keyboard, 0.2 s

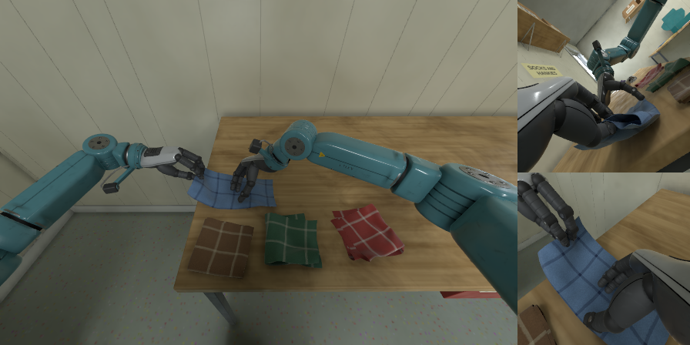R -56 398 323, -46 76 -46, -37 31 88, 44, tips 15 17 124, 21 76 125, 4 76 125. L -166 364 351, 65 76 3, -76 65 -4, 0, tips 17 -43 123, 21 -56 125, 3 -53 123. Base. Head 0 45. Camera 1226, 0 71 71, 100 0 0

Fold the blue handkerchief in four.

L> d8 r10 j5 thumb 1 -2 -1 index 0 1 0
